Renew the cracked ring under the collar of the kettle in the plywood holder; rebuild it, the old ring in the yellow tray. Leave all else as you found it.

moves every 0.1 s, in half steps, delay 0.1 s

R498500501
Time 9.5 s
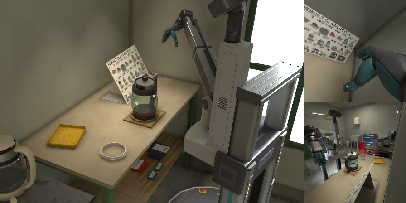C528 R534672780500600500426500567093t515490622i521603619m504605623r487605619l472601598e562632742

R500496502
R500488500e502486499
R500474500e499474498
R498462501e500464502
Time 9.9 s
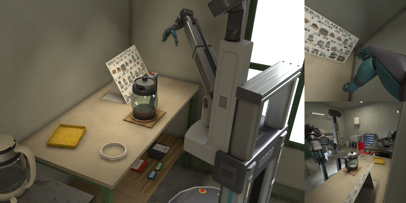C528 R534669780500600500426500567093t515490622i521603619m504605623r487605619l472601598e562631742

R498458501e500458502
R498456501e498454500
R500458500e500456500
R500456500e500456500
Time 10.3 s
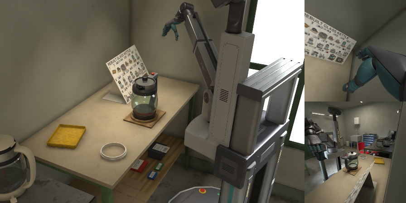C528 R534660780500600500426500567093t515490622i521603619m504605623r487605619l472601598e562622742

R498458501e500456500
R498458501e498456500
R500456502e500456500
R500464502e500462500
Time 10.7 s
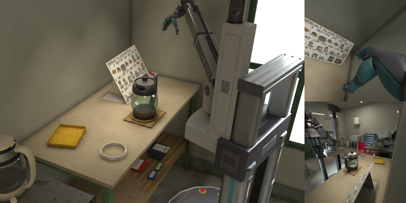C528 R534650780500600500426500567093t515490622i521603619m504605623r487605619l472601598e562612742

R498464500e500462500
R498458500e500458500
R500456502e500456502
R500460502e500458500
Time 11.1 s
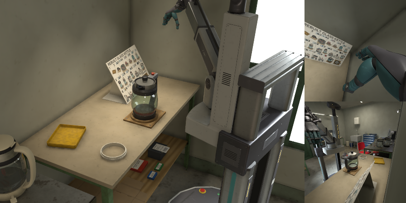C528 R534641780500600500426500567093t515490622i521603619m504605623r487605619l472601598e562603742

R498470501e500468500
R498482501
hold
hold
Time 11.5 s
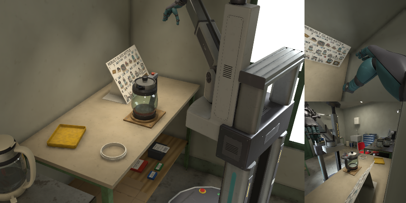C528 R534635781500600500426500567093t515490622i521603619m504605623r487605619l472601598e562596742

hold
hold
B499501500
B494505500
B487512500
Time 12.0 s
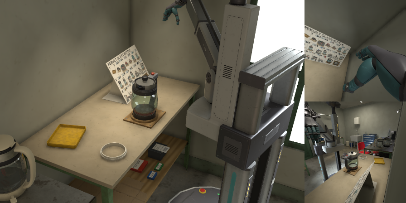C528 R534635780500600500426500567093t515490622i521603619m504605623r487605619l472601598e562596742

B479520500
B472526500
B467531500
R500498498 B463535500
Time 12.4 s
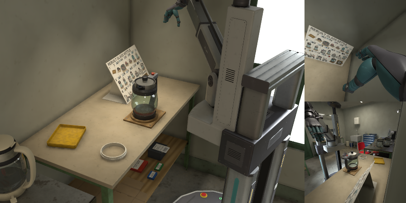C528 R535635769500600500426500567093t515490622i521603619m504605623r487605619l472601598e563596730

B460537500
B459537500
B462535500
B465533500
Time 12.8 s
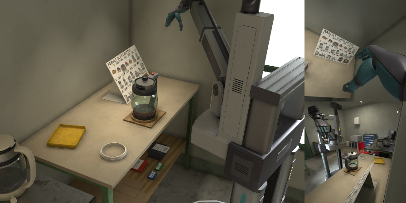C528 R537635744500600500426500567093t515490622i521603619m504605623r487605619l472601598e565596706

B470529500
B477522500
B484515500
B492507500
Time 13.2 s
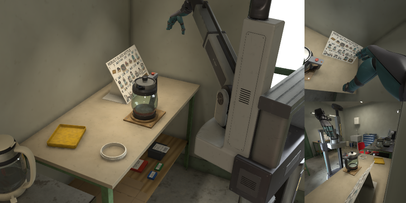C528 R538635726500600500426500567093t515490622i521603619m504605623r487605619l472601598e566596688

hold
hold
hold
hold
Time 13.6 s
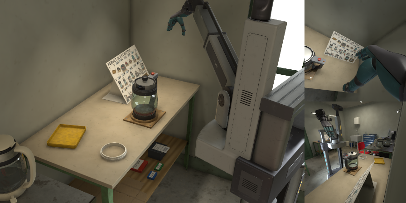C528 R539635724500600500426500567093t515490622i521603619m504605623r487605619l472601598e566596686

R498500500
Rr500497501
Ri501500500m501500500r500478503l501490505
Ri502500500m502500500r501450493l503466506
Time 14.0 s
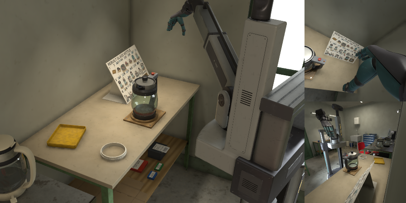C528 R539635724500600500426500567093t515490622i521603619m504605623r487605620l472601598e566596686

Ri502500500r503435467l507442491
Rr503454460l508447472
Rr502478467
Rr501495489l504488479
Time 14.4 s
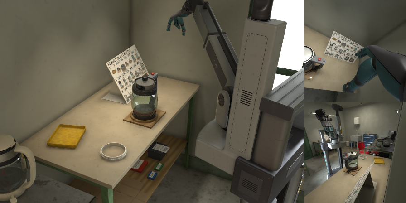C528 R539635724500600500426500567093t515490622i523603619m506605623r490537594l477544593e566596686

Rr501499497l502497492
R494504499500498500500t500503500i500498501m500498500r501499497l502498494
R479516485500494500500t500506500i500495502m500494500
R462528471500488500500t500509500i500492502m500491500
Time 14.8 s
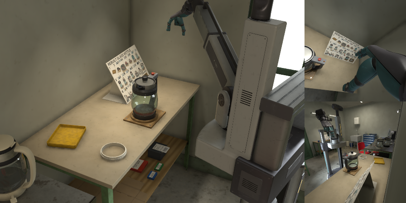C528 R538635724500600500426500567093t515491622i523603619m506605623r491532581l481533573e566596686

R446538459500484500500t500510500i500491503m500490500
R439546453500482500500t500510500i500491502m500489500l501500500
R436548450500480500500t500511500i500493502m500489500
R436550448498478500500t500510500i500492501m501489500
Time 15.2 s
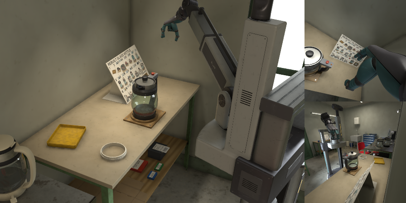C528 R528644715500600501418500558075t515502622i523592622m506593623r492531579l482532571e559603679

R434550448498478500500t500508500i500491500m501490500
R434548448500480502500t500506500i500491500m500495500
R436548448500480502500t500505500i500497500m500496500
R436548450500478500500t500501500m500499500
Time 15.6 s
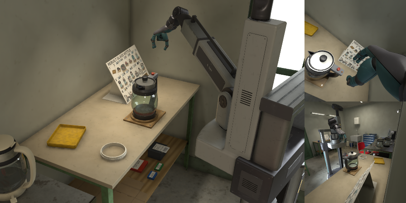C528 R513655703500600500410500544052t515513622i523581623m507580623r492531579l482532571e548613672

R436550450500480500500t501512498i500491500m500490498r500500497l501500498
R436548450500480502500t500497500i500499500m500499500r500500499l501500500
R441544454498480501500t499498500i500499500l500500501
R448538459498484500500t499496501i500503500
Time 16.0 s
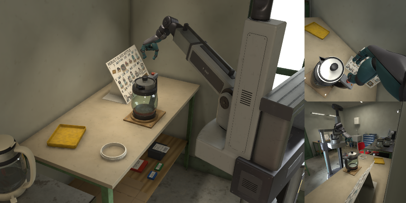C528 R499666691500600501404500529039t516520621i523576623m506574622r492531577l482532570e538622665

R462530471500488500500m500502500
R477518482500492502500
R490508491
hold
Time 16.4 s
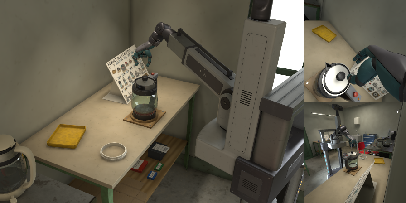C528 R490672684500600500402500519047t515516622i523579623m507578623r492531578l482532571e531628662

R500500502
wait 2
R508520502
R516542500
R521556499
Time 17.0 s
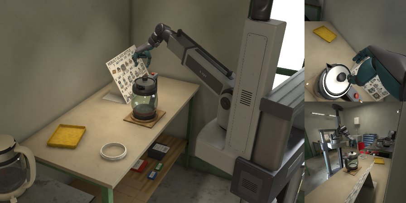C528 R490674684500600500402500519047t515516622i523579623m507579623r492531578l482532571e531630661

R519560498
R510552500
R504542501t500503500i500501500m500498500
R502534500t500506500i500498500m500495500
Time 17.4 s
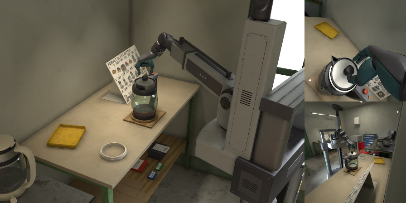C528 R494687683500600500402500519047t515516622i523579623m507579623r492531578l482532571e535640660

R500524502t500509500i500494500m500492500
R500514502t500510500i500491500m500490500
Rt500510500i500491500m500490500
Rt500498499i500492500m500495500
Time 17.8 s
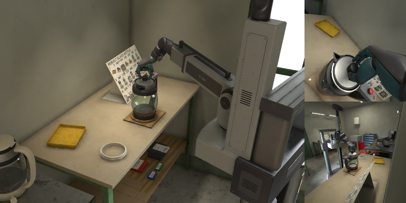C528 R494692683500600500402500519033t515523623i523573623m507570623r492531578l482532571e535645660

Rt500503499i500496500m500499500
Rt501510497i500497499m500496498r500500498l501500499
Rt501517496i500495499m499494498r500499496l501499496
Rt501519494i499494498m499493497l502499496
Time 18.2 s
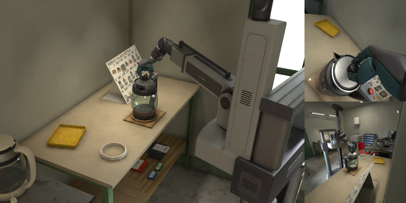C528 R494692683500600500402500519029t515523623i524567623m507568623r492531578l482532570e535645660

Rt501513496i499496499m500495498r500499496l502499496
Rt501514496i499495499m500494498r500499496l502500496
Rt501515496m500493498r500499496l501499496
Rt501517495i499494498m500492497r500499496l501499496
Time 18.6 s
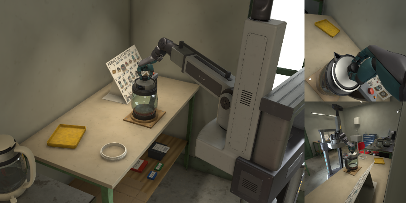C528 R494692683500600500402500519027t515525622i523567623m506568623r492530573l483531565e535645660

Rr500499496l501499496
R498498501i499494499r500499496
R498494501r500499496
R498490501r500499496l500501499
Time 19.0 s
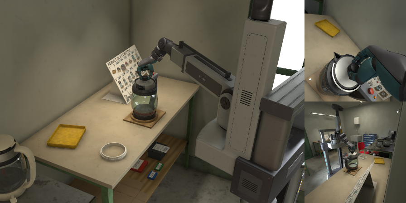C528 R494692683500600500402500519027t515525622i523567622m506567623r492529569l484530560e535645660

R500488502
R500490502t501511497i500496499m500494498r499500497l500501499
R500494502l500501499
hold
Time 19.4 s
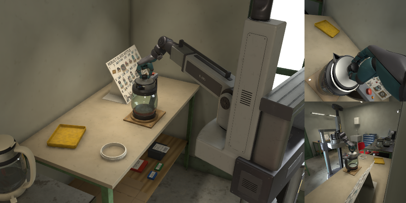C528 R494690683500600500402500519027t515525622i524567623m507568623r492528566l483530558e535643660

R500498502t501512497i499495499r500501498
Rt501514496i499494499m499493497r500501498
Rt501515496m499492497
R500496500t501516495i499493498m499491497
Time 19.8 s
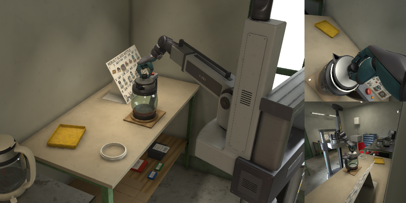C528 R494690683500600500402500519027t515525622i524567623m506568622r492529564l483531557e535643660

R499474498i499493499
R494452488500498500500
R480452461500496500500
R464464432500496500500
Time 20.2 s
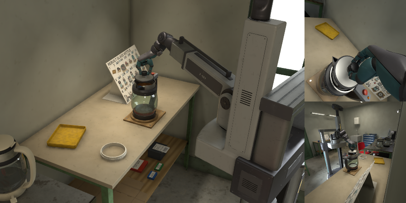C528 R493683681500600500402500518026t515526622i524567623m506568623r492529564l483531557e535638659

R456482414500496500500
R455498412498496500500
R455508412498496500500
R455516412500494500500
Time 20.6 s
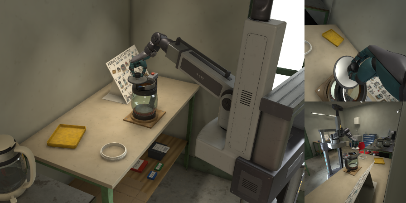C528 R484680662500600500401500516026t515526622i524567623m506568623r492529564l483531557e528635644

R458530416500494502500
R462546426498496501500
R468562435498496500500
R473576449500494500500
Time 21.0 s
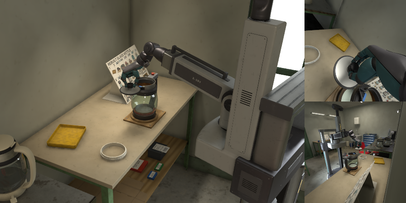C528 R474688643500600500401500512026t515526622i524567623m506568623r492529564l483531557e522640629

R479586464t500515496
R487596476498496501500
R493598488498494501500
R497598495
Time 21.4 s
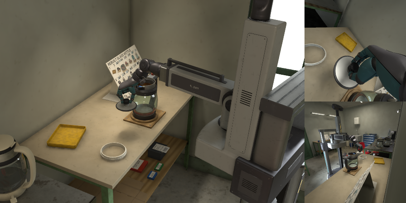C528 R470709636500600500400500508027t515526622i524567623m506568623r492529564l483531557e518656622

R500600500500496500500
R500600502500494500500
R501600504
R501594502502496500500
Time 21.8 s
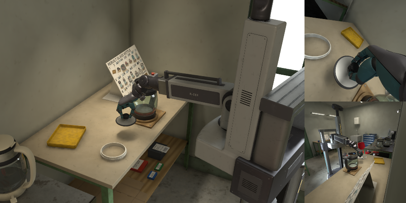C528 R470731635500600500400500504027t514526622i524567623m506568623r492529564l483531557e517674622

R501576502
R500558502
R500540502
R501528502t501511497i499495499m501493498
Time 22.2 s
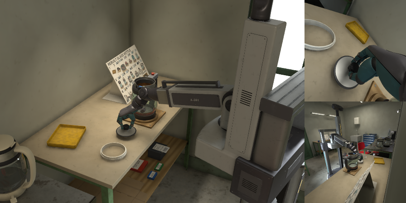C528 R470747635500600500400500503027t514526622i524567623m506568623r492529564l483531557e517689623

R501514502t500504499i500498499m500498499r500500499
R500502502t500499500i500501500m499500500r500500501
Rm499501500r499500500
Ri500501500m500501500r500500499
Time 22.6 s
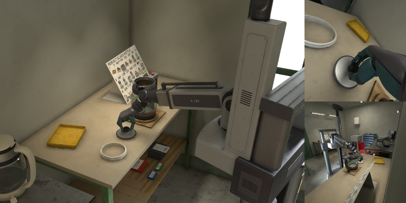C528 R470750635500600501400500503029t514524622i524568623m505569623r492529565l483531557e517692623

Rt500499500i500501500m500501500r500500499
Rt500497500i500503500m500503500
Rt500494500i500508500m500506500r500500503l500499504
Rt500492500i500510500m501509500r500499505l500500504
Rt501494500i500508500r499502509l500501509
Rm501504500r499502507l500500505
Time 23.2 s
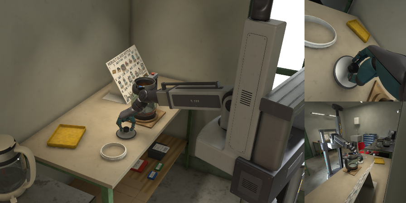C528 R470750635500600501400500503043t514518622i524576623m506576623r492528568l483531559e517692623

Rm500502500r500501504l500500506
R500496500r500501503l500500505
R500474500500498500500t500497500i500504500m500504500r500501503
R501448502500492500500t500493500i500507500m500507500
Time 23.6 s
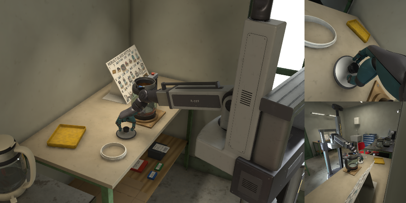C528 R470750635500600501400500503050t515515622i524580623m506580623r492530575l482531567e517691623

R501432502503482503500t500490500i500510500m500510500r500501501l500501502
R500424500505470505500t500489500i500510499m500511500
R500422500505466503500t500489500i500510498m500511500
R501422502507464504500t500489500i500510498m500511500l500501501
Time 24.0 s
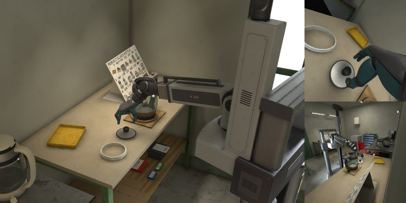C528 R470735635498600503401498489070t515505622i524590623m506590623r492531578l482532570e517680625

R501422502507464506500t500489500i500510497m500511500
R501418502507464504500
R503420505505464503500
R504422511505464503500
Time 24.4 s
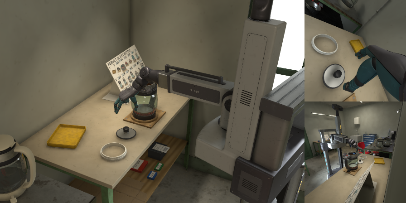C528 R470717635493599508407497463093t515491622i524602620m506604623r492532578l482532570e517666628

R510424521507464504500
R516430530507464506500
R521438542505464505500
R525446553505464503500
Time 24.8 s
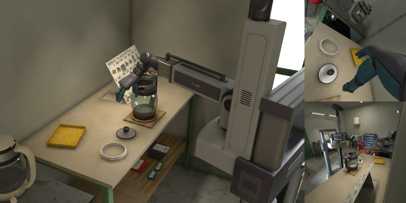C528 R473700639487598511421497438093t515490622i524603619m506605623r492532578l482532570e517652636

R531458563507464504500
R533470569507466504500
R534480574505466503500
R536488576506466501500
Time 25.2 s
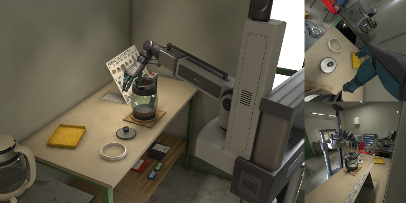C528 R479690652480597512441498419093t515490622i524603619m506605623r492532578l482532570e518644651

R540492583504478501500
R543490590502492500500
R544490592
R546490595
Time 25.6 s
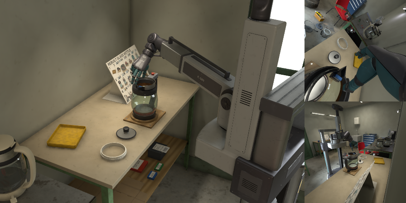C528 R488687669476596511455499411093t515490622i524603619m506605623r492532578l482532570e523641669

R547490597
R546490595
R543494590
R540498583
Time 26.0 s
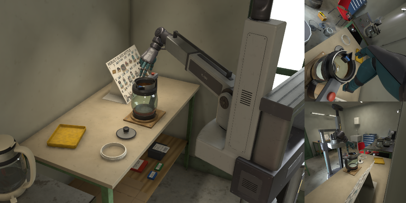C528 R498685690476596511455499410093t515490622i524603619m506605623r492532578l482532570e530639689

R531504563
R520510539
R508508518
hold
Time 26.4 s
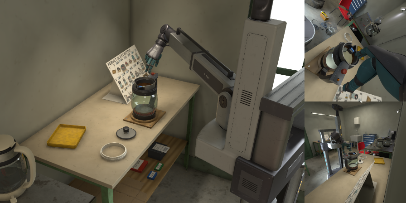C528 R505686704476596511455499411093t515490622i524603619m506605623r492532578l482532570e536639702

hold
hold
hold
R498526500
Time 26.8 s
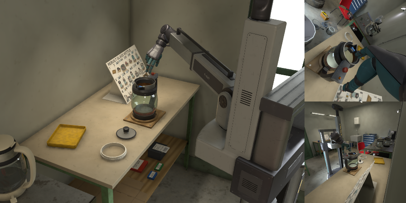C528 R506686705476596512455500411093t515490622i524603619m506605623r492532578l482532570e536639702

R497550497500502500500
R497556497
R499550498t500501500i500499501m500499500
R498540500t500505500i500495502m500495500
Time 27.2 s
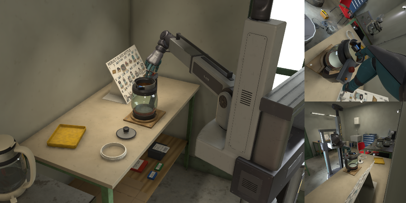C528 R505696704476596512454500411093t515490622i524603619m506605623r492532578l482532570e536647702

R498530500t500508500i500492502m500492500
R500516502t500499500i500491503m500490500
Rt501500500i500495501m500495500
Rt501509501i500498500m500500501r500499498l501500500
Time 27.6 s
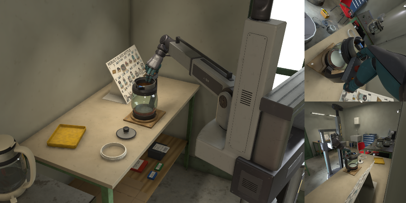C528 R505701704476596512455500411090t515492622i524598621m506597623r492532578l482532570e536653701

Rt501523502i499494502m500496501r500499496l501499497
R500502502t501533500i499489502m500489500l501499496
Rt501534500i499486503m500486500r500499496l502499496
Rt502534499i500484503m500485499r500499496l502500496
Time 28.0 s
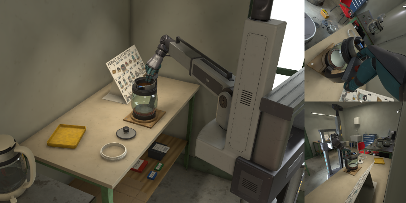C528 R505701704476596512454500411087t515495622i523598621m506596624r492531575l483531566e536653702

Rr500499496l501500496
Rr500499496l501499496
Rr500499496l501499496
Rm499487500r500499496l501500496
Rr500499496
Rr500499496l500500498
R498496500r500500496l500500499
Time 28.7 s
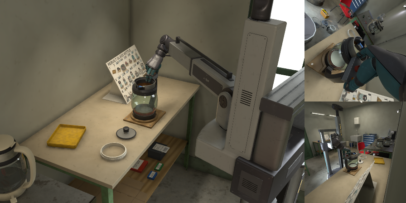C528 R505701704476596512454500411086t515495622i523597621m506596623r492529568l484531558e536653702

R498492500
R498490500t501534499i500486502r500500497
R500486500r500500497
Rt501534499m499486499
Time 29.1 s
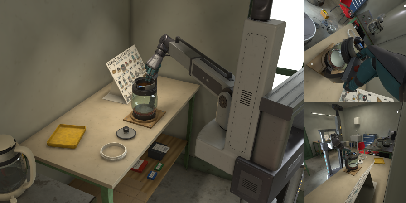C528 R505701704477597512455500411086t515495622i524597621m507596623r492528565l483531557e535652701

Rm499486499
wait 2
Rt502533499
hold
R500494500
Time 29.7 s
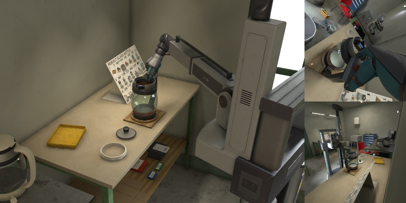C528 R505700704477597512455500411084t514496622i524596621m507595623r492528564l483531557e536651701

R500476500t503533499
R501460504
R510462519
R521472534i499487502m499487500
